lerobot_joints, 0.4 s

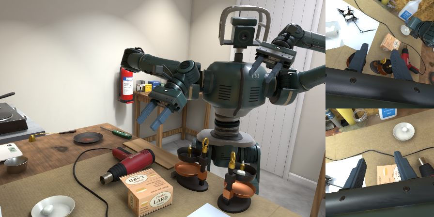R joints 119 51 -113 106 -121 91 95, 551 -350 1179, 53 -53 -67, -69 -72 2, 56. L joints 122 34 -83 113 -91 61 65, 439 -19 1322, 56 -56 -61, -53 -81 25, 45. Torso joints 464. Base. Camera 1201 -262 1394, -97 -7 -25, -8 100 5
{"right_j1.pos": 119.1, "right_j2.pos": 51.4, "right_j3.pos": -112.6, "right_j4.pos": 106.0, "right_j5.pos": -120.7, "right_j6.pos": 91.3, "right_j7.pos": 94.8, "right_grip.pos": 51, "left_j1.pos": 121.9, "left_j2.pos": 34.0, "left_j3.pos": -83.3, "left_j4.pos": 113.4, "left_j5.pos": -90.7, "left_j6.pos": 61.1, "left_j7.pos": 64.5, "left_grip.pos": 41, "t1.pos": 463.6, "forward.pos": 0.0, "left.pos": 0.0, "turn_left.pos": 0.0}

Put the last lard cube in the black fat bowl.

{"right_j1.pos": 116.0, "right_j2.pos": 55.1, "right_j3.pos": -117.9, "right_j4.pos": 91.4, "right_j5.pos": -125.7, "right_j6.pos": 83.3, "right_j7.pos": 91.7, "right_grip.pos": 51, "left_j1.pos": 122.0, "left_j2.pos": 34.0, "left_j3.pos": -83.2, "left_j4.pos": 113.3, "left_j5.pos": -90.6, "left_j6.pos": 61.2, "left_j7.pos": 64.4, "left_grip.pos": 41, "t1.pos": 462.6, "forward.pos": 0.0, "left.pos": 0.0, "turn_left.pos": 0.0}
